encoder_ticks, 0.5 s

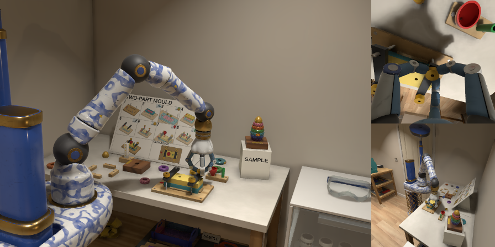R joints 38 35 -1 94 1 52 58, 445 -313 64, 0 1 -100, -13 -99 -1, 20, tips 0 -19 131, 14 8 131, -12 14 132. Torso joints 534. Base. Camera -926 -797 708, 89 36 -29, 39 -92 4
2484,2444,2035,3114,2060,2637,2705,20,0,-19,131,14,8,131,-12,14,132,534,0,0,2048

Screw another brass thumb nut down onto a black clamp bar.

2476,2444,2023,3113,2069,2638,2740,5,0,-8,124,0,5,122,-4,-7,120,534,0,0,2048
